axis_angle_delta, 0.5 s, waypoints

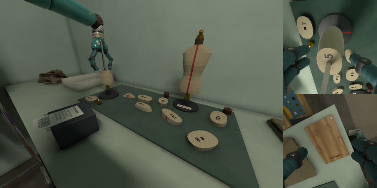R 364 -398 1091, 0 0 -100, -100 8 0, 72, tips 0 -46 146, 12 44 146, -12 44 146. L 340 648 977, -7 -23 -97, 98 17 -11, 65, tips 0 41 145, 12 -40 147, -12 -41 147. Base. Head 52 24. Camera 165 72 1056, 57 72 -40, 78 -62 0

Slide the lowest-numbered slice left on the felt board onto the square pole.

right position: 0.0 0.0 0.0; gripper: 7.3; index: 0.0 0.0 0.0; middle: 0.0 0.0 0.0
left position: 7.6 0.7 1.0; rotation: 0.05 -0.03 1.00 19.5; gripper: 4.7; thumb: 0.0 -1.3 -0.1; index: 0.0 1.0 -0.1; middle: 0.0 1.0 -0.1
base: 0.0 0.0 0.0
